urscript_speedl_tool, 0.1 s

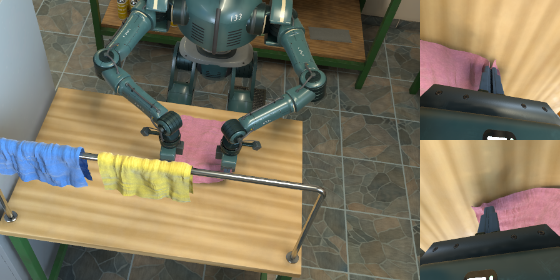R -41 1376 953, 0 100 -4, 11 4 99, 0. L 154 1377 935, 0 100 -3, -12 -3 -99, 2. Base. Camera 2210, 6 79 61, 100 -7 0

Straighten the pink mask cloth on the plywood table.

speedl(in_tool([0.000, 0.000, 0.000, 0.00, 0.00, 0.00]), a=5) # right
rq_move(245) # right
speedl(in_tool([0.002, 0.003, -0.007, -0.06, -0.02, -0.04]), a=5) # left
rq_move(244) # left
set_base([0.000, 0.000, 0.00])
